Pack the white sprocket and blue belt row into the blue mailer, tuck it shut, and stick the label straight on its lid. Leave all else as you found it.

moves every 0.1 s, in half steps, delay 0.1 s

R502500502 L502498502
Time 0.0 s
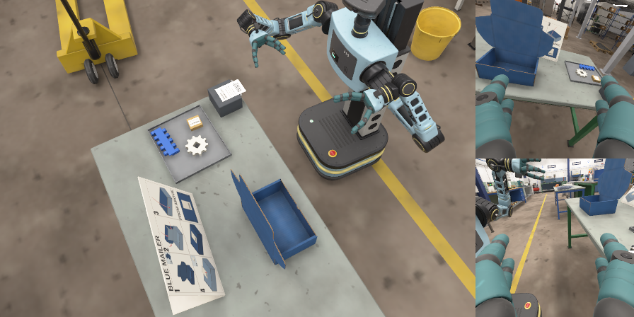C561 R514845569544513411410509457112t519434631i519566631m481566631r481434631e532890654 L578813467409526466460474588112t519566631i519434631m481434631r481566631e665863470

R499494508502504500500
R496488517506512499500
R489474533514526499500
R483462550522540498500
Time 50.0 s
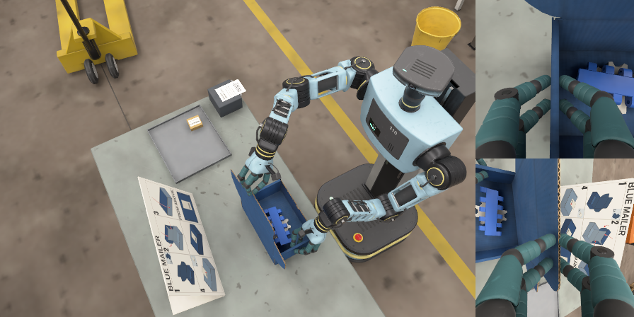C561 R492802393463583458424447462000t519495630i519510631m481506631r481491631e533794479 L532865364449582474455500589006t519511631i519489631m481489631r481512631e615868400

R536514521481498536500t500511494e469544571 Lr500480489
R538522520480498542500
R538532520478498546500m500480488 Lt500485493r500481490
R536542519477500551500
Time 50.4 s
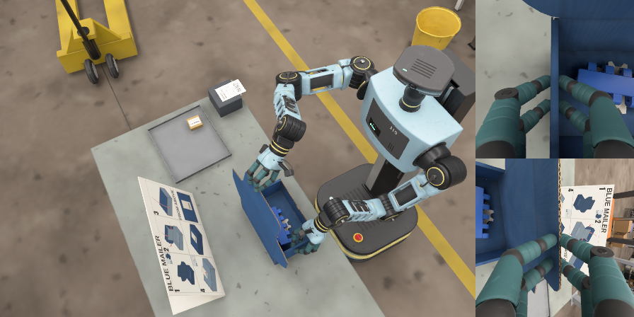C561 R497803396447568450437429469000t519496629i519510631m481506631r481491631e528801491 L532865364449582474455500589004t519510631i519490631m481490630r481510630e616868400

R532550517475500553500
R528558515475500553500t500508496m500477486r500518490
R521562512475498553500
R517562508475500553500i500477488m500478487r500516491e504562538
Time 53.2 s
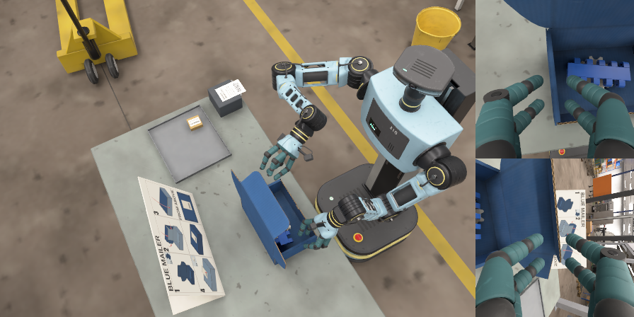C561 R507807411438546437451414486028t519478631i519522631m481522631r481478631e526812514 L538852366441579486469494595028t519522631i519478631m481478631r481522631e613866399

R416522567492492437500 L476428416511566529500e458448402
R419528550492492435500 L475420404509568529500e471432370
R421534536494492434500 L476418398505568528500e491418348
R428540521494492434500 L474420402501568526500e503400349
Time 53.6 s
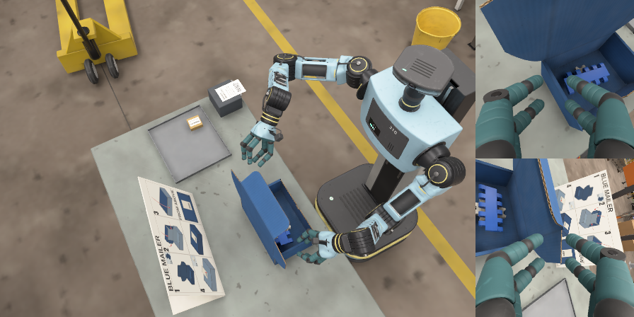C561 R492811424463563432422439487028t519478631i519522631m481522631r481478631e528814526 L533840353430569518511485598028t519522631i519478631m481478631r481522631e606858382

R433544513494492434500 L471428412494568523500e507380363
R438546506496494436500 L458444438485568515500e497360390
R444546503496494440500 L448462459478562506500e479344428
R458538502497496452500 L448480479478546500500
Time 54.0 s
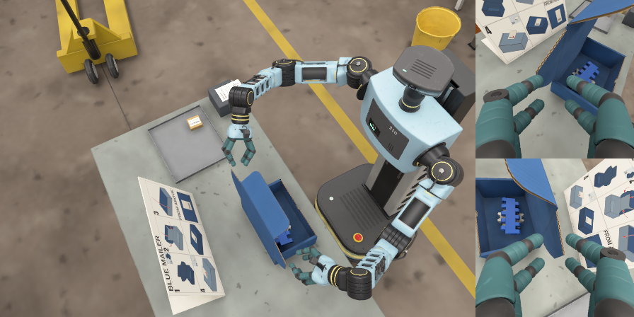C561 R480819426495570429404476483028t519478631i519522631m481522631r481478631e526815518 L527827338437561547554492584028t519522631i519478631m481478631r481522631e606837357

R470528503499498466500 L457492492480530496500
R486514503500500482500 L474498501486516497500
R496504502 L490500503492506497500
hold
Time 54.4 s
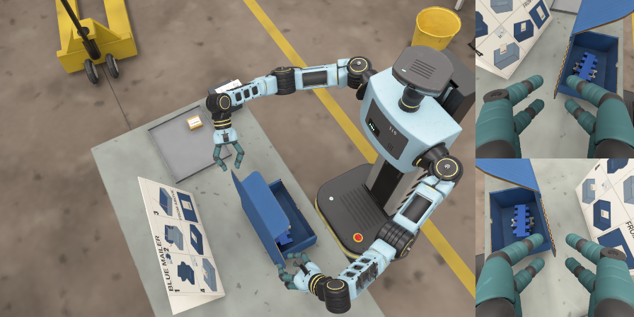C561 R474825426515568428402500481028t519478631i519522631m481522631r481478631e525813507 L519824336450567554573500568028t519522631i519478631m481478631r481522631e600814354

hold
hold
hold
hold
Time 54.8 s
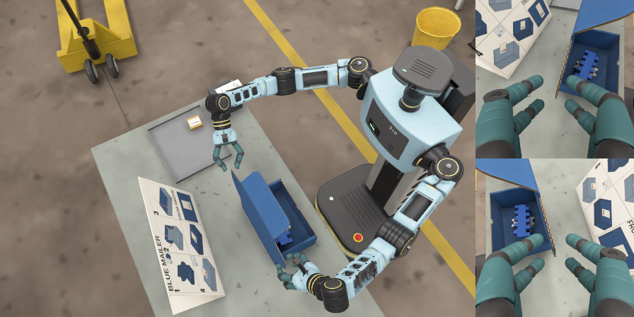C561 R474825426514568428402500481028t519478631i519522631m481522631r481478631e525813507 L519824336450568553573500568028t519522631i519478631m481478631r481522631e600814354

L504500504
L505500506
hold
hold
hold
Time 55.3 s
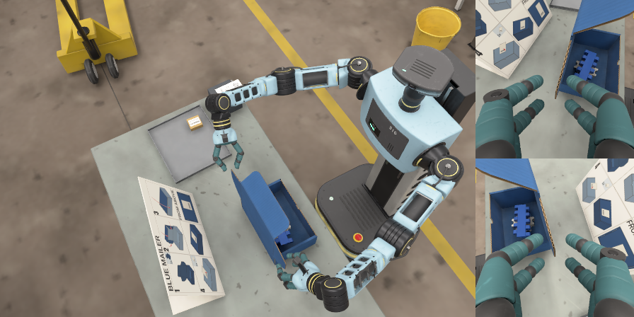C561 R474825426514568428402500481028t519478631i519522631m481522631r481478631e525813507 L519825336450569553573500568028t519522631i519478631m481478631r481522631e600815354

R509508491498500500500t500501500m500499500r500501500 L499508512500500502500t500497500i500503500m500503500r500497500
R514516481498500502500t500504499i500494499m500494499r500506499 L494516523t500496499i500505499m500505499r500495499
R517524470t500505500i500496500m500496500r500505500 L489524531498500502500t500495500i500504500m500504500r500496500
R519528466t500505500i500496500m500496500r500505500 L487528535t500495500i500504500m500504500r500496500
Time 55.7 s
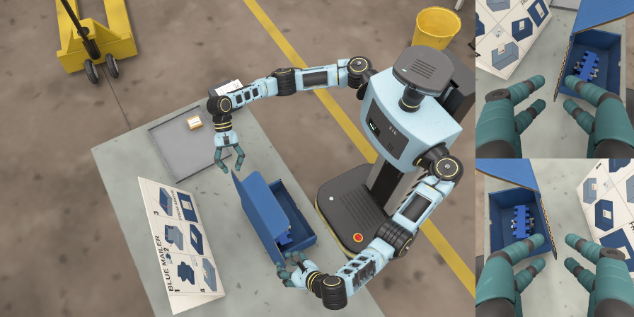C561 R475827424514568428402499481023t519480631i519519631m481520631r481480631e526814507 L518826338450568553573501568022t519519631i519481631m481481630r481519630e600818354

R517526466t500504500i500496500m500496500r500504500 L485528536i500504501m500503501r500497501
R515522470t500505500i500496500m500496500r500504500 L487524529t500495500i500504500m500504500r500496500
R512514481t500505500i500496500m500496500r500504500 L492514521t500495500i500505500m500504500r500496500
Rt500504500i500496500m500496500r500504500 Lt500495500i500505500m500505500r500495500
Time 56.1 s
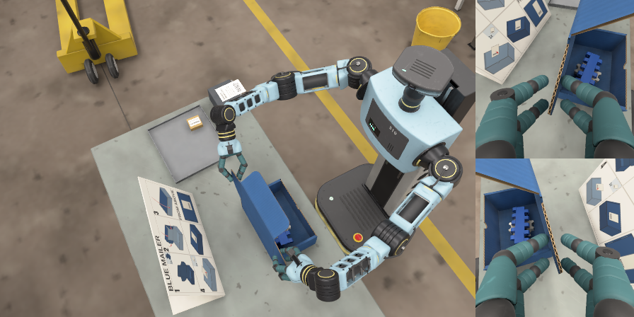C561 R477832418514568428402499481013t519486631i519515631m481515631r481485631e526817505 L515831343449568553573501568012t519514631i519485631m481485631r481515631e600824356

R506502499498504502500t500505500i500496500m500496500r500504500 L505502508500496502500t500495500i500505500m500504500
R508500503498510500500t500505500i500496500m500498500r500504500 L509500507500490502500t500501500i500505500m500502500r500496500
R519500506500524500500t500499500i500496500m500501500r500504500 L515500513500474500500i500505500m500499500r500496500
R529500509500540500500t500499500i500496500r500504500e507520568 L522500520500460500500i500505500r500496500
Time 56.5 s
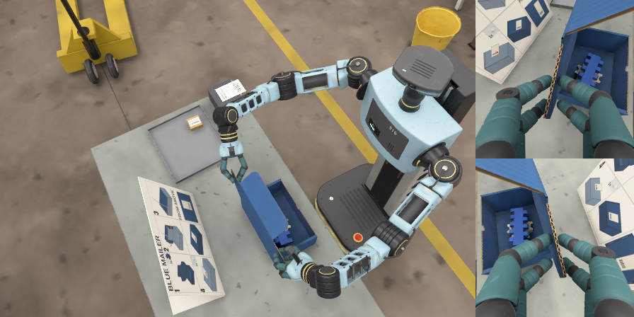C561 R478832417510568427401499485004t519491631i519510631m481514631r481490631e526818506 L515832345447568550570502571004t519511631i519491631m481487631r481510631e601827357

R539500508498552500500i500496501r500504501 L529500527502448502500i500504500r500496500
R545500506498558500500i500496500r500504500 L529500533502444504500i500503500r500496500
R544500500496558500500t500503499i500498499m500494498r500503499 L525500534502442504500t500494498i500508496m500511496r500493497
R540500494496558500500t500509496i500490494m500484494r500510494 L519500534502440504500t500488495i500515492m500521491r500486492
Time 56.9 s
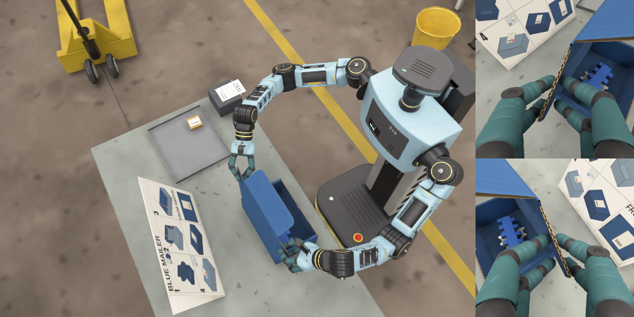C561 R485832418482568428402498522002t519489631i519507631m481518632r481495631e528822522 L520832349431567528540503592001t518512631i519495631m481483632r481505630e609845360

R537500488496558500500t500514494i500483490m500475489r500517490 L513502535502440504500t500485493i500520488m500528487r500482489
R535502487496560500500t500514493i500479488m500475488r500517489 L509502535500440504500m500523489r500486491
R532500483494560503500m500479490r500514492 L506502536500442504500i500520487
R530502479494560503500i500479488 L502502538501442506500
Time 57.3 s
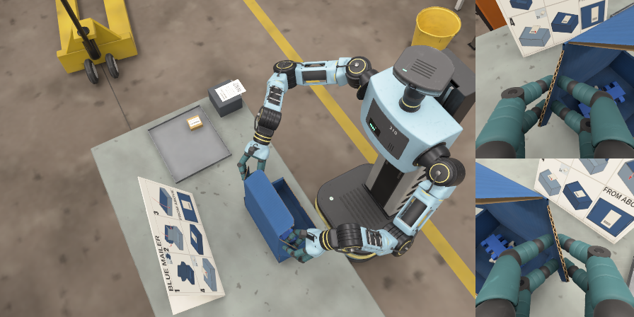C561 R489833418460566437414498552000t519493630i519506630m481513630r481499628e528822523 L522832353425566503507503600000t518509630i519495631m481488631r481501628e613852365

R530502475494560503500t500511495i500480489 L498504538503442506500t500489495i500520488
R530502473492558503500r500515491 L496504541501444508500
R535504470491548509500 L496506545499454512500
R537510472490534517500t500508496i500478488r500517489e501512448 L497512547494468519500t500492496m500519490r500484490
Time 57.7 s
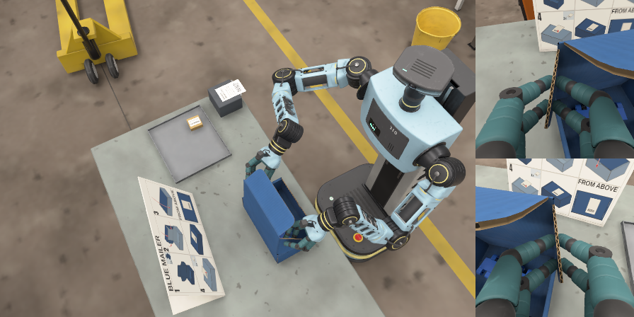C561 R494833414436562454442500581000t519496629i519509631m481511630r481498629e527824511 L522833359426562474468501595000t518506629i519492631m481490630r481503629e612858373

R538516482488518523500t500506497m500482491r500518489 L506518542490484525500i500523487m500518491r500483490
R536522496487506527500i500475486m500483492r500518489e510534503 L515524533487494527500t500495498i500525486
R533526505487500529500t500503499i500473486m500484492e518554516 L520528524485502528500t500497499i500527485r500483490
R531528507487498531500e524564522 L522532520483504528500t500498499r500482490e589540503
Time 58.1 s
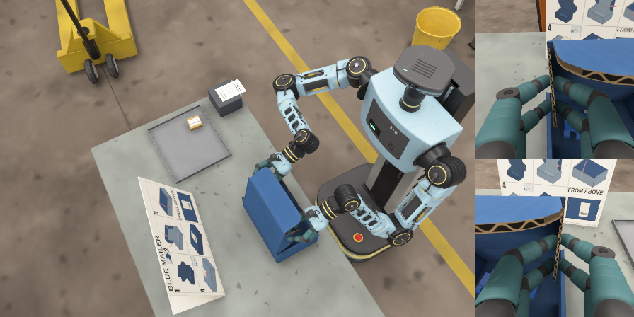C561 R500836414423546456450499587000t519498628i519513632m481510630r481496630e529830510 L525835364419546463459501591000t518503628i519489632m481491629r481505629e621865377

R529532507489498531500t500502499r500519488e528566521 L520534518483504528500m500516492e595534505
R527534507489498531500i500472485e533564525 L520536516483504528500
R523536510489498531500e537562527 L519540512483504528500i500528485r500481489
R521536512489498531500m500485493r500520488e541562530 L519542510481504528500
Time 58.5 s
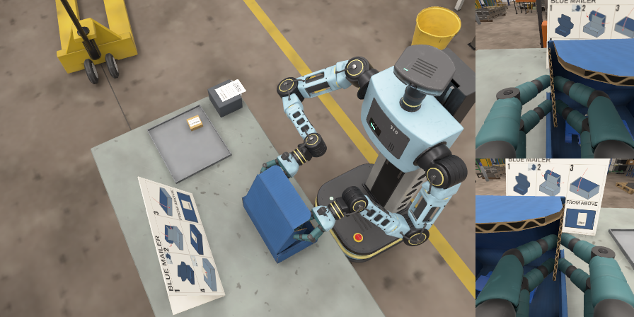C561 R504839416417528453450498587000t519498628i519513632m481510629r481496630e533838514 L529839366413529460459502591000t518504628i519489632m481491629r481505629e634870378

R517538514489496531500r500520487e544558534 L518542504481504528500t500498499r500480488
R514538515491496531500t500502499i500479490m500489495r500516490e544550536 L518542502480504526500i500527485m500515493
R509532513495496527500t500501499i500493497m500496498r500506497e537538531 L514536501484504520500
R507524509498498520500t500499500i500502501m500501500r500499501e528528521 L510530499487504513500i500526485r500481489
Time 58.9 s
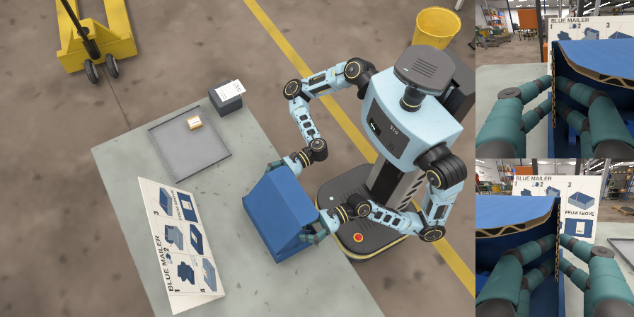C561 R507845419414508450449497586000t519496628i519511631m481510630r481496629e540849520 L533844367409508459459504591000t518505628i519491631m481491629r481505629e650873383

R503516506t500498500i500505501m500503500r500496501e521520512 L506522497
R500508504500500504500t500496500i500506500m500504500r500495500e517516506 L502516498494502501500m500513494
Rt500489501i500508499m500508500r500488500e514514503 Li500526485r500479488
Rt500486502i500504499m500505500r500488500 Lm500512494
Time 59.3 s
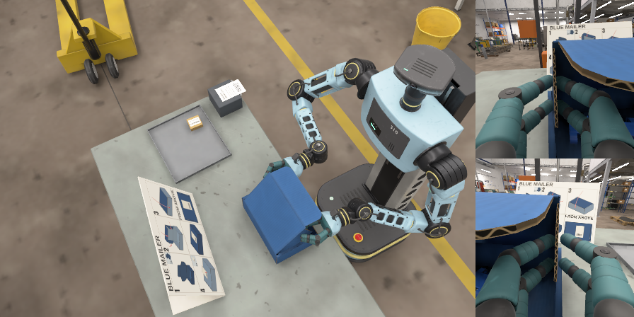C561 R508847420414502449449495586010t519491629i519517631m481515630r481490630e545854523 L534846367408501461461505592000t518506628i519492631m481493629r481506630e656873386

Rt500491502m500503501r500492501 L498508496
Li500526484r500479487
Ri500499500 Lt500496499
Lr500478487
Lm500511495
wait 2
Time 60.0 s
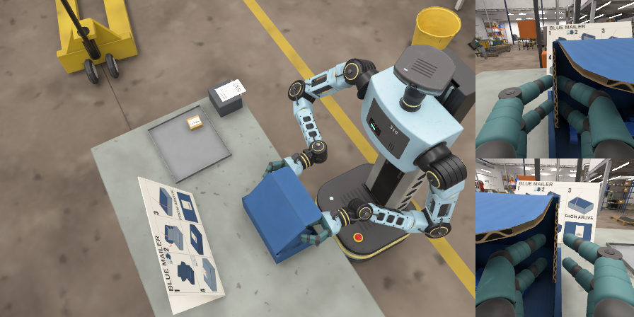C561 R507847420414502449449494586020t519482631i519518631m481518631r481482631e546854523 L534846367408501461461505592000t518506629i519492631m481493630r481506630e656873386

R500500498 Lr500478486
R498500498
hold
Lr500477486
hold
Li500526484m500510495
Lt500496499
R511500505e512512503
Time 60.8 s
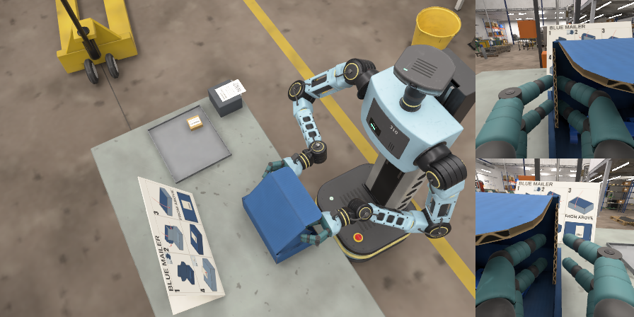C561 R507847420414502449449494586020t519482631i519518631m481518631r481482631e546854523 L534846367408501461461505592000t518507629i519493631m481493630r481507630e656873386

R525500514e525522510
R542500522504500504500e540530520 Lr500477485
R555498531509498507500e547528530
R563500530522496518500 Li500526483
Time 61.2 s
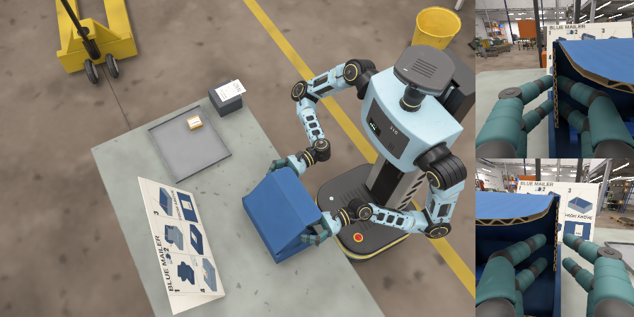C561 R512847422414502448448493585020t519482631i519518631m481518631r481482631e549857525 L534846367408501461461504592000t518507629i519493631m481493630r481507630e656873386

R562502520537492529500
R560504500550490537500 Lm500509496r500476485
R558506480554490541500
R561504462556490543500t500498500i500502500m500502500r500498500e489504467
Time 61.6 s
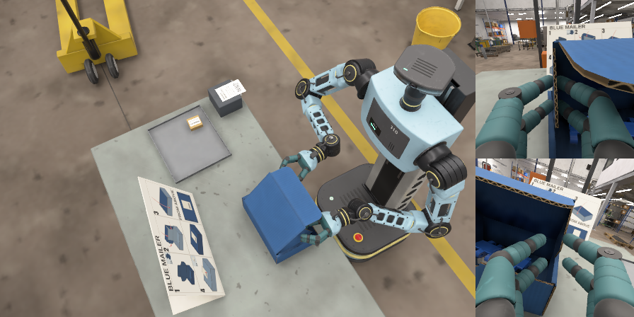C561 R523848425417499444448464578020t519482631i519518631m481518631r481482631e554859530 L534846367408501461461504592000t518507629i519493631m481493630r481507629e656873386

R563500450558490542500e485506449
R571492441558490542500e487510433
R578480436560490540500e492512418
R580464438560490538500e493508408
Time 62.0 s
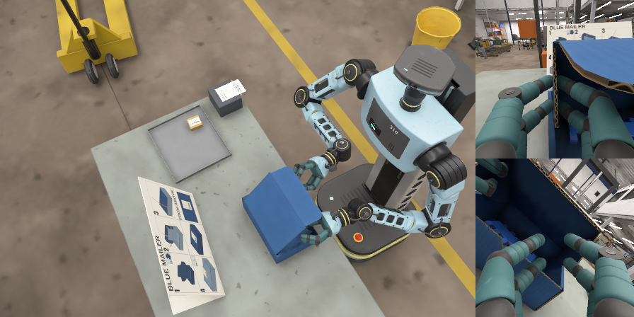C561 R537847415421499439461423551024t519480631i519520631m481520631r481480631e552861518 L534846367408501461461504592000t518507629i519493631m481493630r481507630e656873386

R577444446562492536500e490498400
R558430458564494534500e486486401
R529420469565494530500e477470408
R504428480558494522500e473464426 Li500526483
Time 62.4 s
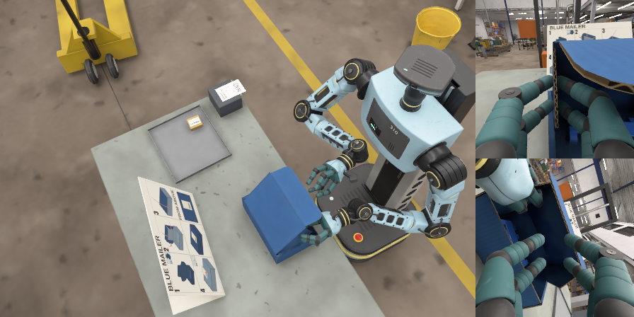C561 R548835406423506436479403516024t519480631i519520631m481520631r481480631e550859500 L534846367408501461461504592000t518507629i519493631m481493630r481507630e656873386

R491444487546494514500e475466450 Lm500508496
R487466493531496507500
Lm500508497
R496494500504500502500
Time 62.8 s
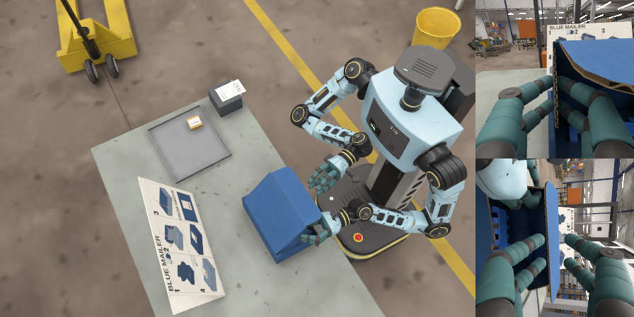C561 R546828404424515437486401493024t519480631i519520631m481520631r481480631e546854493 L534846367408501461461504592000t518507629i519493631m481493630r481507630e656873386

Li500527483
hold
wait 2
R496510498498500504500
R492520497495500511500
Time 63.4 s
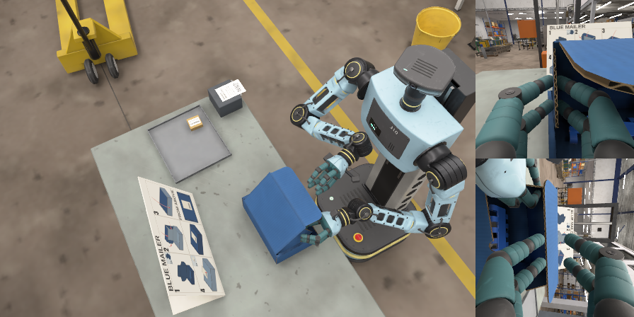C561 R546828404424515437486401493024t519480631i519520631m481520631r481480631e546854493 L534846367408501461461504592000t518507629i519493631m481493630r481507630e656873386

R487530493493500513500
R483528492493500513500
R477518488
R473506487498500504500t500504500i500495500m500495500r500505500
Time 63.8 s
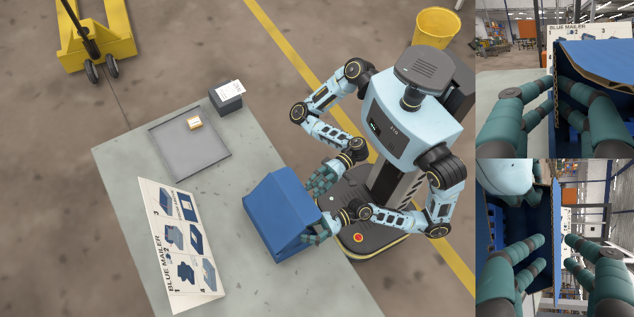C561 R543833403423507437494400497024t519480631i519520631m481520631r481480631e546855497 L534846367408501461461504592000t518507629i519493631m481493630r481507630e656873386

R473498487
R479496490t500504500i500495500m500495500r500505500
R487498493t500504500i500495500m500495500r500505500
Rt500504500i500495500m500495500r500505500
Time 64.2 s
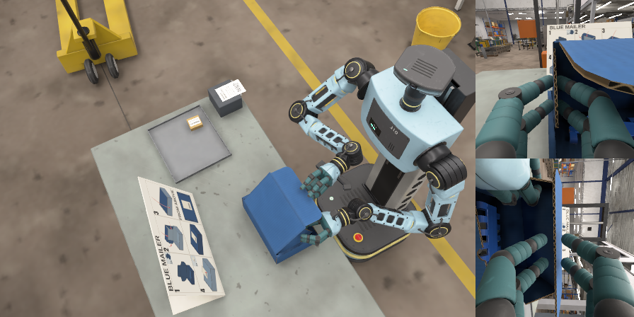C561 R539833401423506437494400498016t519484631i519516631m481516631r481484631e545854498 L534846367408501461461504592000t518507629i519493631m481493630r481507630e656873386

Rt500504500i500495500m500495500r500505500
Rt500504500i500495500m500495500r500505500
Rt500504500i500495500m500499500r500505500
Rt500504500i500495500r500505500 Lt500497499i500521488m500506497r500481489
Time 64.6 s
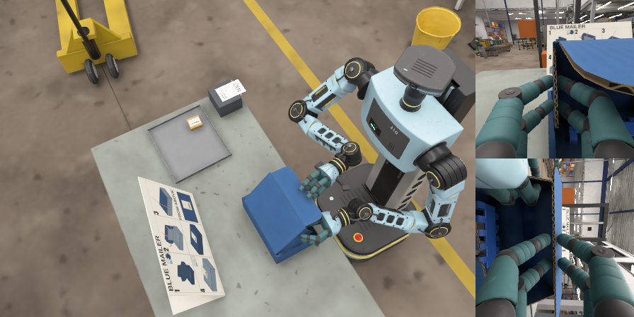C561 R538833400423506437495400498005t519489631i519509631m481511631r481490631e545854498 L534846367408501461461504592000t518507629i519493631m481493630r481507630e656873386

Rt500504501i500495500m500501500r500505500 Lt500499500i500507497m500502499r500493497
Rt500501499i500496498m500495498r500504498 Lt500501500i500499500m500499500r500501500
Rt500506497i500488494m500487495r500511494 Lt500503500i500497500m500497500r500503500
Rt500511493i500480488m500479490r500519489 Lt500505500i500495500m500495500r500505500
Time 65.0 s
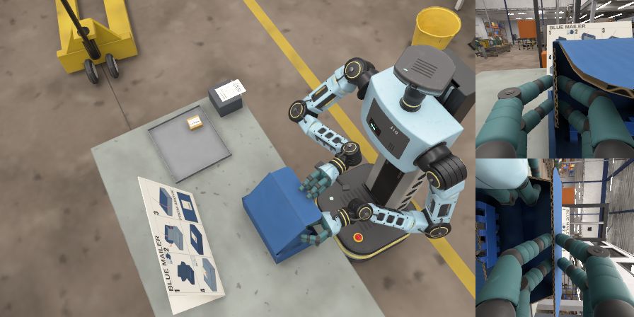C561 R538833400423506436494400498000t519491631i519508632m481510631r481493631e545854498 L534846367408501461461505592001t518508630i519491631m481492630r481509630e656873386

Rt500513493i500478487m500479489r500521488 Lt500510500i500490499m500491500r500509500
Lt500508501i500492500m500493501r500508501
Li500495500m500495501
Lr500502501
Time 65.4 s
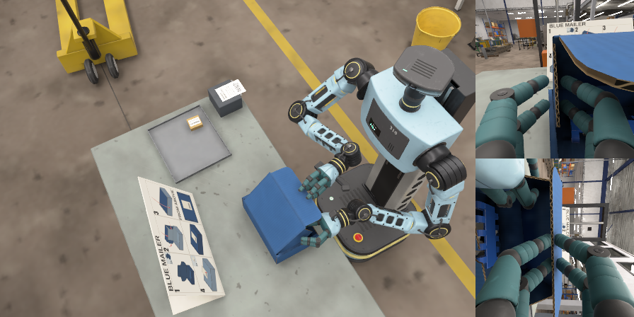C561 R538833400423506437495400498000t519492630i519506630m481508630r481494631e545854498 L534847367408502461461506592016t518516630i519484631m481485630r481516630e656873385

hold
Lm500499500
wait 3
L504498504
L521498508
L540498516
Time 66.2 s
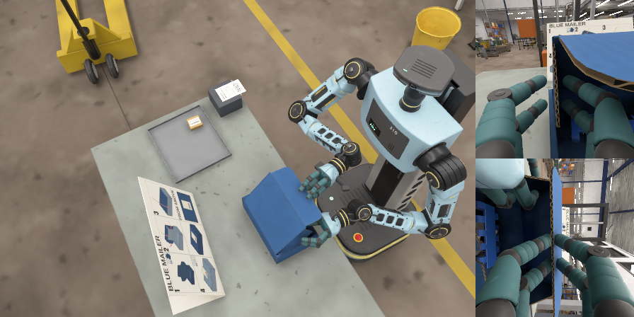C561 R538833400423506437495400498000t519492630i519506630m481508630r481494631e545854498 L535847367408502461461506592019t518518631i519482631m481482631r481518631e657873386

L560500520496502504500
L570500515493506509500
L564504480489512509500e587468483
L544506439491516507500t500496500i500504500m500505500r500495500e572452433
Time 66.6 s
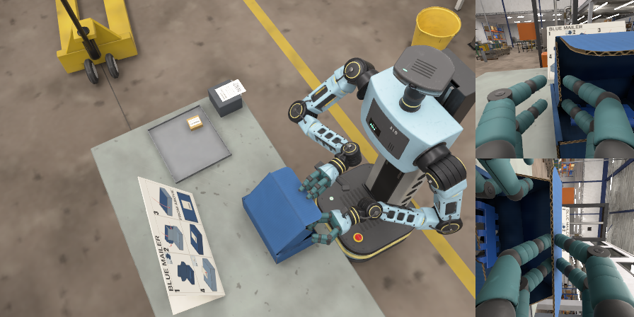C561 R538833400423506437495400498000t519492630i519506630m481508630r481494631e545854498 L546847369407498464464508593019t518518631i519482631m481482631r481518631e671870388

L509498405498522496500e534426360
L475484390508524483500t500496500i500504500r500495500e496392314
L440466401517522468500t500496500i500504500m500505500r500495500e449354290
L420454421524520457500t500496500i500504500m500505500r500495500e418338315
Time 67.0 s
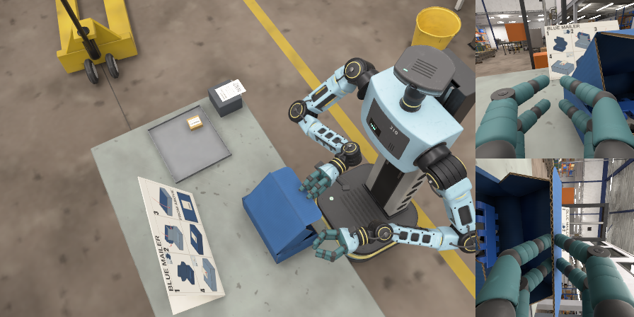C561 R538833400423506437495400497000t519492630i519506630m481508630r481494631e545854498 L543846352403505478479507597010t518513631i519487631m481487631r481512631e672853359

L412448446529514451500t500496500i500504500m500505500r500495500e395366370
L413448472533512447500t500496500i500504500m500505500r500495500e378412424
L414450504539514444500t500496500i500504500m500505500r500495500e356454464
L411456535540516440500t500496500i500504500m500504500e332474490
